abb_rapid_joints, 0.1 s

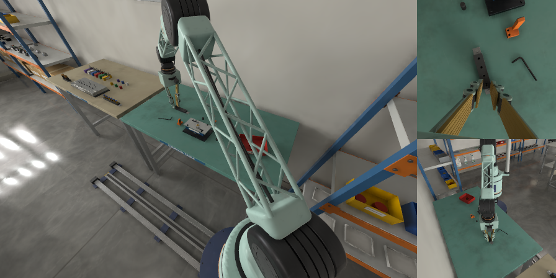R joints -5 58 64 0 59 -9, 1017 83 41, -1 -1 -100, -24 97 0, 24. Torso joints 77. Base. Head -21 48. Camera 54 182 686, 63 -24 -74, -35 -94 0
MoveAbsJ [-4.9,57.9,64.4,-0.3,58.5,-8.8], vmax, fine, tool0;
g_MoveTo 23.5;
Set_torso [77.5];
Set_base [0.0,0.0,0.0];
Set_head [-20.6,47.8];

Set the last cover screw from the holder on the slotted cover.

MoveAbsJ [-4.9,57.5,65.7,-0.3,56.7,-8.6], vmax, fine, tool0;
